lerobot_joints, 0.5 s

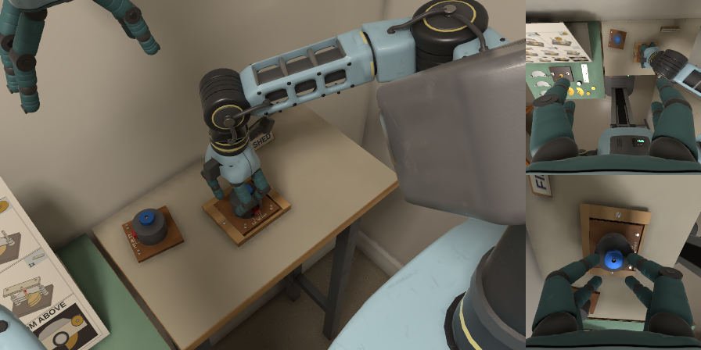R joints 88 25 -101 88 -92 78 54, 494 -77 66, 0 0 -100, -99 -15 0, 35, tips 18 -25 131, 19 26 131, -19 25 131, -19 -25 131. L joints 132 14 -100 58 -55 111 -43, 485 86 446, 0 0 -100, 0 -100 0, 112, tips 19 66 131, 19 -66 131, -19 -66 131, -19 66 131. Torso joints 726. Base. Camera 46 187 765, 51 -36 -78, -62 -78 -4
{"right_j1.pos": 88.0, "right_j2.pos": 25.3, "right_j3.pos": -100.7, "right_j4.pos": 87.7, "right_j5.pos": -91.6, "right_j6.pos": 78.4, "right_j7.pos": 54.2, "right_grip.pos": 32, "right_thumb_x.pos": 18.3, "right_thumb_y.pos": -25.5, "right_thumb_z.pos": 130.8, "right_index_x.pos": 18.6, "right_index_y.pos": 26.0, "right_index_z.pos": 131.4, "right_middle_x.pos": -18.6, "right_middle_y.pos": 25.2, "right_middle_z.pos": 131.1, "right_ring_x.pos": -18.6, "right_ring_y.pos": -25.2, "right_ring_z.pos": 131.1, "left_j1.pos": 131.9, "left_j2.pos": 13.8, "left_j3.pos": -100.3, "left_j4.pos": 58.1, "left_j5.pos": -54.8, "left_j6.pos": 111.2, "left_j7.pos": -42.7, "left_grip.pos": 100, "left_thumb_x.pos": 18.6, "left_thumb_y.pos": 66.1, "left_thumb_z.pos": 131.0, "left_index_x.pos": 18.6, "left_index_y.pos": -66.1, "left_index_z.pos": 131.1, "left_middle_x.pos": -18.6, "left_middle_y.pos": -66.1, "left_middle_z.pos": 131.0, "left_ring_x.pos": -18.6, "left_ring_y.pos": 66.1, "left_ring_z.pos": 131.0, "t1.pos": 726.4, "forward.pos": 0.0, "left.pos": 0.0, "turn_left.pos": 0.0}

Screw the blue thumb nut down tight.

{"right_j1.pos": 89.8, "right_j2.pos": 29.7, "right_j3.pos": -102.5, "right_j4.pos": 94.2, "right_j5.pos": -91.3, "right_j6.pos": 77.4, "right_j7.pos": -17.8, "right_grip.pos": 32, "right_thumb_x.pos": 18.3, "right_thumb_y.pos": -25.9, "right_thumb_z.pos": 131.0, "right_index_x.pos": 18.6, "right_index_y.pos": 25.7, "right_index_z.pos": 131.4, "right_middle_x.pos": -18.6, "right_middle_y.pos": 24.9, "right_middle_z.pos": 131.1, "right_ring_x.pos": -18.6, "right_ring_y.pos": -24.9, "right_ring_z.pos": 131.1, "left_j1.pos": 132.0, "left_j2.pos": 13.4, "left_j3.pos": -100.3, "left_j4.pos": 57.4, "left_j5.pos": -54.8, "left_j6.pos": 111.6, "left_j7.pos": -42.9, "left_grip.pos": 100, "left_thumb_x.pos": 18.6, "left_thumb_y.pos": 66.1, "left_thumb_z.pos": 131.0, "left_index_x.pos": 18.6, "left_index_y.pos": -66.1, "left_index_z.pos": 131.1, "left_middle_x.pos": -18.6, "left_middle_y.pos": -66.1, "left_middle_z.pos": 131.0, "left_ring_x.pos": -18.6, "left_ring_y.pos": 66.1, "left_ring_z.pos": 131.0, "t1.pos": 723.9, "forward.pos": 0.0, "left.pos": 0.0, "turn_left.pos": 0.0}
